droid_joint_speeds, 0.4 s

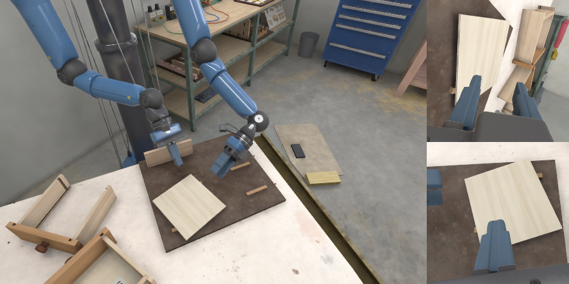R joints -43 2 89 -24 -58 -140, 490 63 878, 63 12 -77, 18 -98 0, 0. L joints 19 21 47 62 -79 -19, 566 176 853, 28 -82 -50, 16 -47 87, 43. Torso joints 778. Base. Camera 1039 -53 1511, -65 29 -70, 41 91 0

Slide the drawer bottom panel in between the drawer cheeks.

[0.00, 0.00, 0.02, 0.01, -0.01, -0.01, 1.00, 0.00, -0.01, 0.05, -0.01, -0.02, 0.03, 0.54, -0.081, 0.000, 0.000, 0.000]
